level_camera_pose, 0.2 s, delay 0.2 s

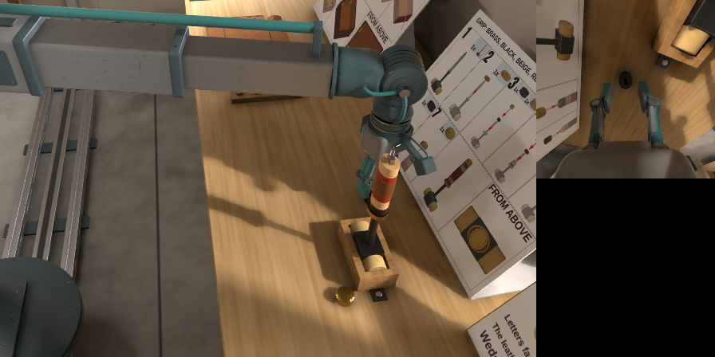R 205 658 644, 0 100 0, -85 0 -52, 41. Camera 703, 1 71 70, 100 -2 0
R551664411500600500415500448041

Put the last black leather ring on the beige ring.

R551671411
